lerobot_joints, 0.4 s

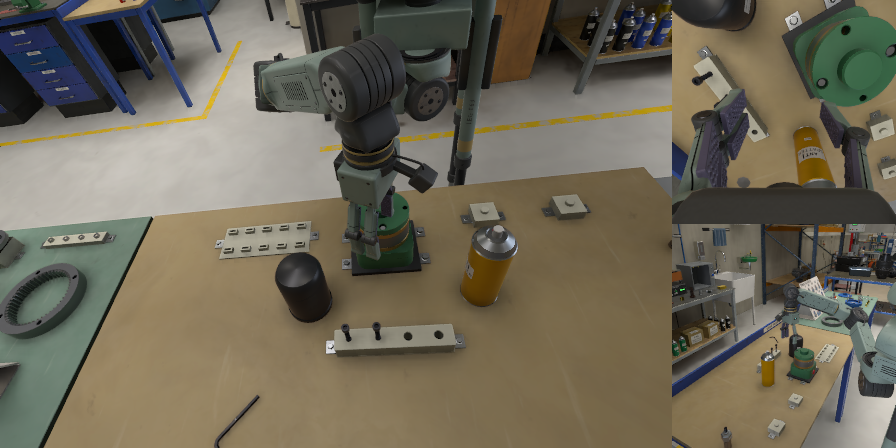R joints 55 110 -67 94 -66 111 -28, 690 -32 183, -1 0 -100, -97 26 1, 74. Torso joints 554. Base. Camera 1030 45 600, -61 -26 -75, -22 96 -15
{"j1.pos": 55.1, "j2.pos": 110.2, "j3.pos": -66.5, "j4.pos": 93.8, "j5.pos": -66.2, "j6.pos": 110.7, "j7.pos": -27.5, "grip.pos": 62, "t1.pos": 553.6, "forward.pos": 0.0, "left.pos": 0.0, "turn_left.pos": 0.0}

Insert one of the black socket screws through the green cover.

{"j1.pos": 43.1, "j2.pos": 108.4, "j3.pos": -76.0, "j4.pos": 76.6, "j5.pos": -74.8, "j6.pos": 107.1, "j7.pos": -58.0, "grip.pos": 24, "t1.pos": 554.1, "forward.pos": 0.0, "left.pos": -0.2, "turn_left.pos": 0.0}
